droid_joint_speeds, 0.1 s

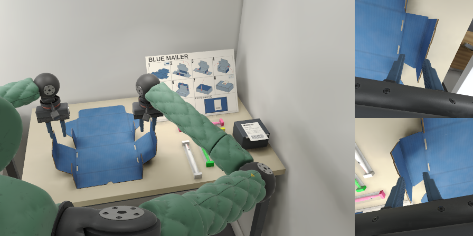R joints 58 39 -56 96 63 -96 32, 847 -211 992, 12 5 -99, -25 97 2, 35. L joints 71 37 -76 98 78 -94 73, 791 124 994, -5 -4 -100, -24 97 -2, 35. Torso joints 772. Base. Camera -293 -335 1880, 81 1 -59, 2 -100 2

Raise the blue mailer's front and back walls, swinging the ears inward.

[-0.45, 0.34, 0.08, 0.73, -0.78, 0.86, 0.38, 0.68, 0.00, -0.27, 0.04, -0.66, 0.32, -0.17, -0.33, 0.68, 0.002, -0.001, 0.001, 0.01]
